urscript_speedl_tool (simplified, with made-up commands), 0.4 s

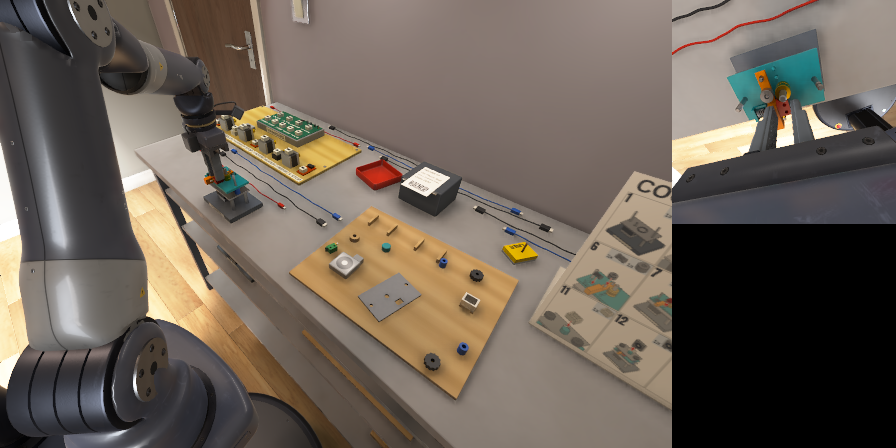R -298 411 648, -1 100 0, 72 1 -70, 20. Base. Camera 522, 0 67 74, 100 0 0

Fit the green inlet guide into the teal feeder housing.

speedl(in_tool([0.002, 0.009, -0.054, 0.00, 0.00, 0.01]), a=5)
rq_move(210)
set_base([0.000, 0.000, 0.000])
